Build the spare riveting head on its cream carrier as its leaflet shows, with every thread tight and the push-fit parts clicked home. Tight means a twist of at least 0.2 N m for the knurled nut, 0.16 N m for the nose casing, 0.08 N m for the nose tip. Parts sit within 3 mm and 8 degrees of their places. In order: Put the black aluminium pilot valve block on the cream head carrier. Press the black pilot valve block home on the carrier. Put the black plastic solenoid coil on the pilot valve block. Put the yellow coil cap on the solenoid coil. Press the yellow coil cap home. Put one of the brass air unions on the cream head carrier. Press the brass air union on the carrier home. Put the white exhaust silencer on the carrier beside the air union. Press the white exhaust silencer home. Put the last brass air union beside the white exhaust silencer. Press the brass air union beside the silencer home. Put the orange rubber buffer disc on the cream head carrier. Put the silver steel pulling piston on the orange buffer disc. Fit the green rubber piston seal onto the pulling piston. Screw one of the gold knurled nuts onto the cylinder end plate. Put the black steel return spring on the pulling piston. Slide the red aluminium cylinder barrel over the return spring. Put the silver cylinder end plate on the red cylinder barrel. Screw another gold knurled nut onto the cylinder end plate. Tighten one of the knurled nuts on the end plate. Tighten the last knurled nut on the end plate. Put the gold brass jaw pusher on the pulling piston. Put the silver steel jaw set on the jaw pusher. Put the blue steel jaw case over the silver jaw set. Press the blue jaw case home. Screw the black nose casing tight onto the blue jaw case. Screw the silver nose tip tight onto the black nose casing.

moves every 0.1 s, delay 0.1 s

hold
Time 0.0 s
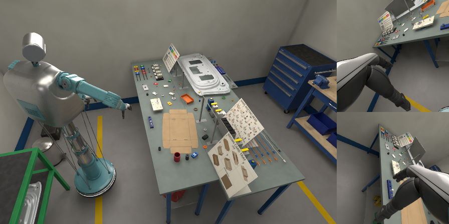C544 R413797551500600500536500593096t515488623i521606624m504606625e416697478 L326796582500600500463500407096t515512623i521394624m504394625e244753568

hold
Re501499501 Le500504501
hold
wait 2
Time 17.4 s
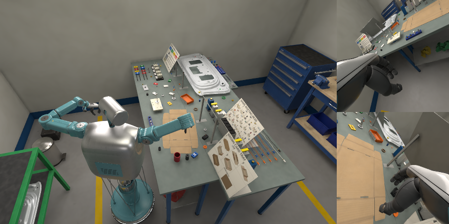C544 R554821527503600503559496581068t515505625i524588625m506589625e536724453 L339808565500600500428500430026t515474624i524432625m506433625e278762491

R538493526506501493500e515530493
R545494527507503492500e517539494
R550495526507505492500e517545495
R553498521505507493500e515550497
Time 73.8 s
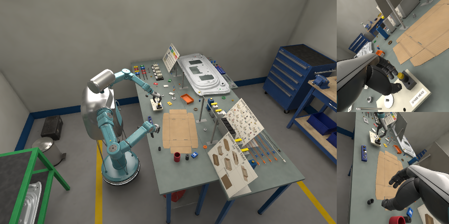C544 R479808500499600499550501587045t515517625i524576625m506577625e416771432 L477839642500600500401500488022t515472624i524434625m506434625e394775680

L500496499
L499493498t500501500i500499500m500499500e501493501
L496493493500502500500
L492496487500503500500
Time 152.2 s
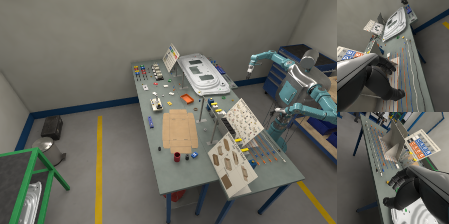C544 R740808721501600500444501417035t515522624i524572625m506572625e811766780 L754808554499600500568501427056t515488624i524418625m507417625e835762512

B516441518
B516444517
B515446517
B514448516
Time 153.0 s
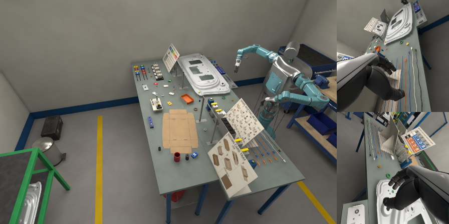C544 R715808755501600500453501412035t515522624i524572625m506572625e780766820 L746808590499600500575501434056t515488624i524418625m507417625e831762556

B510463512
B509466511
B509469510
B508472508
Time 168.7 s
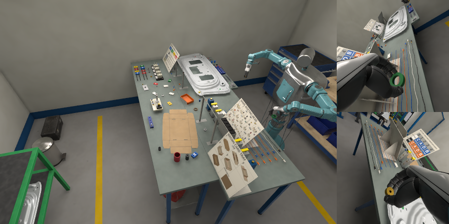C544 R742808716501600500443500418018t515529624i524563626m506562625e815766772 L754809549499600501568501426037t515480624i524429625m506429625e835762504

B485566480
B485568479
B485570479
B484571479
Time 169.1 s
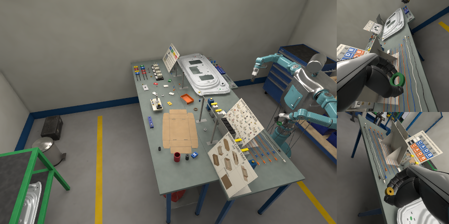C544 R755808694501600500438500422018t515529624i524563626m506562625e832766745 L757809526499600501563501422036t515480625i524429625m506429625e835762475

B484571479
B484572478
B484573478
B484573478
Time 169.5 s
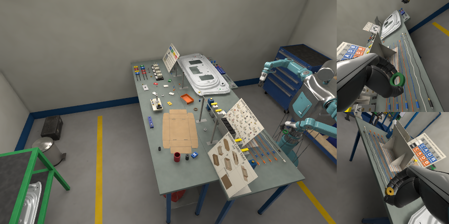C544 R768808669501600500433500426018t515529624i524563626m506562625e848766714 L758809501499600501557501418036t515480625i524429625m506429625e833762445

B484573477
B483573477
B483574478
B484573478
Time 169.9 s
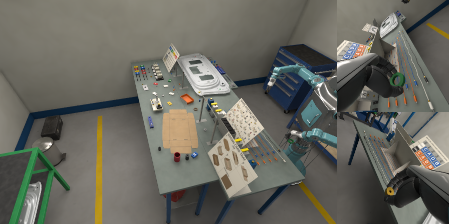C544 R779808642501600500428500431018t515529624i524563626m506562625e862766682 L758809476499600501552501414036t515480625i524429625m506429625e829762415

B484573478
B484572478
B484571479
B484570479
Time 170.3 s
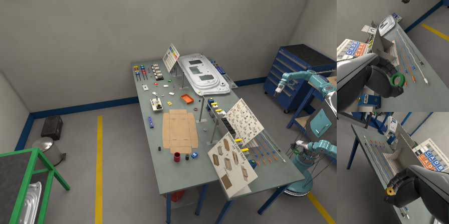C544 R788808616501600500423500436018t515529624i524563626m506562625e873766650 L756809451499600501546501411036t515480625i524429625m506429625e822762386

B485569479
B485568479
B485566480
B486564481
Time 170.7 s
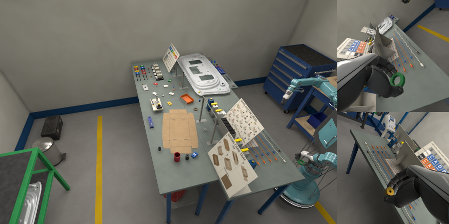C544 R795808590501600500420500441018t515529624i524563626m506562625e882766619 L752809428499600501540501408036t515480625i524429625m506429625e815762358

B486562481
B486560482
B487558482
B488556483
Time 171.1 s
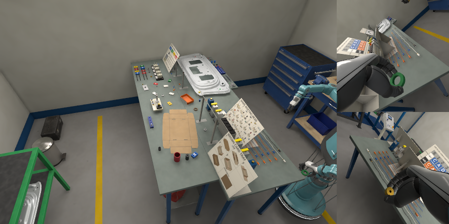C544 R800808567501600500416500445018t515529624i524563626m506562625e889766591 L748809407499600501535501406036t515480625i524429625m506429625e806762335

B488554484
B488551485
B489548485
B489545486
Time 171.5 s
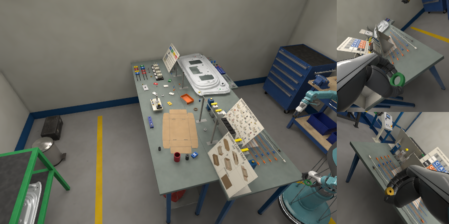C544 R803808547501600500414500449018t515529624i524563626m506562625e893766567 L744809390499600501530501405036t515480625i524429625m506429625e798762315

B490542487
B491539488
B492536489
B492532490
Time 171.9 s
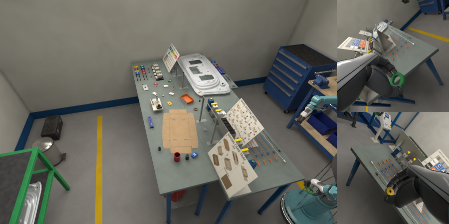C544 R804808532501600500412500453018t515529624i524563626m506562625e895766548 L739809377499600501527501404036t515480625i524429625m506429625e791762300

B493529491
B494526493
B495523494
B496519494
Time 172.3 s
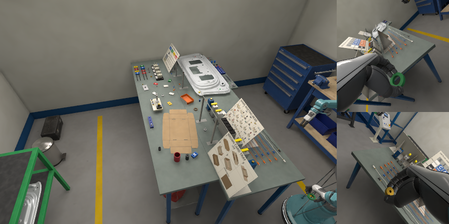C544 R805808521501600500411500455018t515529624i524563626m506562625e896766535 L736809368499600501524501403036t515480625i524429625m506429625e786762290

B496515495
B497511496
B498508498
B499505499
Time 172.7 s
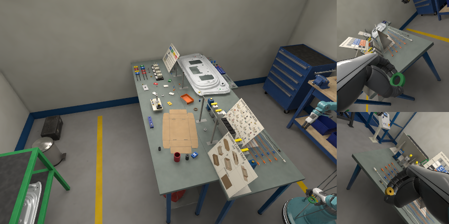C544 R806808517501600500410500456018t515529624i524563626m506562625e897766530 L735809364499600501523501403036t515480625i524429625m506429625e784762285

hold
B500504497
B501509495
B501515492
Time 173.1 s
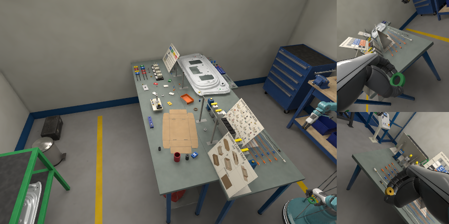C544 R806808516500600500410500457018t515529624i524563626m506562625e897766527 L734809364499600501522501403036t515480625i524429625m506429625e782762284

B501520489
B502525486
B503530484
B503534482
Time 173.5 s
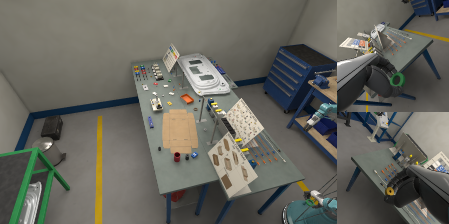C544 R805808509500600500408500460018t515529624i524563626m506562625e897766517 L727809360499600501518501402036t515480625i524429625m506429625e772762278

B503539479
B503543476
B504547474
B505551472
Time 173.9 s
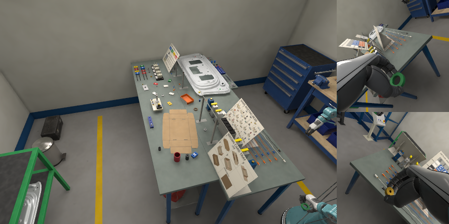C544 R803808494500600500405500468018t515529624i524563626m506562625e896766498 L714809353500600501510501401036t515480625i524429625m506429625e755762269

B505555470
B505558469
B506561467
B507563465
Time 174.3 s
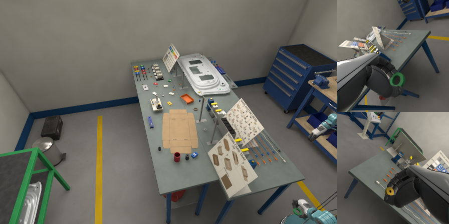C544 R800808480500600500403500476018t515529624i524563626m506562625e892766473 L699809346500600501502501400036t515480625i524429625m506429625e729762258

B507566464
B507568463
B507570462
B507571461
